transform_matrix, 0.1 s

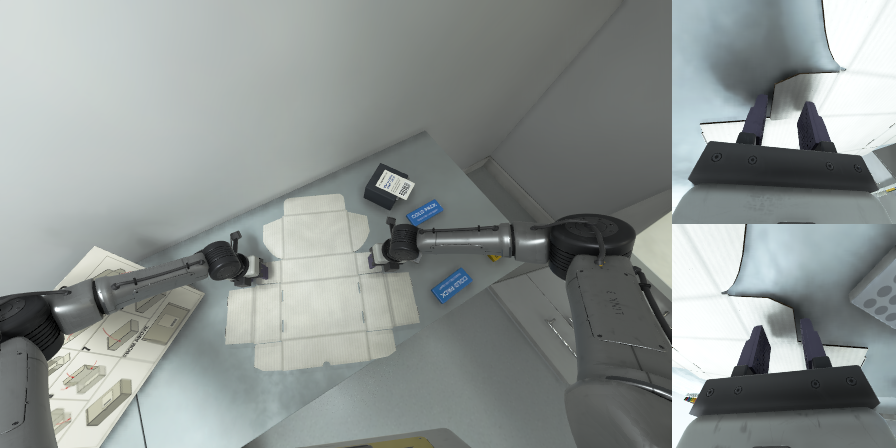R 409 -162 31, 0 23 -97, 0 -97 -23, 40. L 411 217 31, 0 -23 -97, 0 -97 23, 40. Base. Head -6 66. Camera 219 -6 788, 40 -4 -91, -11 -99 0
right matrix: 1.000 -0.002 -0.002 0.409 -0.001 -0.972 0.234 -0.162 -0.003 -0.234 -0.972 0.031; gripper: 0.040
left matrix: 1.000 0.000 -0.003 0.411 -0.001 -0.972 -0.234 0.217 -0.003 0.234 -0.972 0.031; gripper: 0.040
base: 0.000 0.000 0.000
head: -0.106 1.153

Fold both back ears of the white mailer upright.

right matrix: 1.000 -0.001 0.000 0.409 -0.001 -0.958 0.288 -0.159 0.000 -0.288 -0.958 0.021
left matrix: 1.000 -0.001 0.000 0.410 -0.001 -0.958 -0.288 0.214 0.001 0.288 -0.958 0.021
head: -0.104 1.152
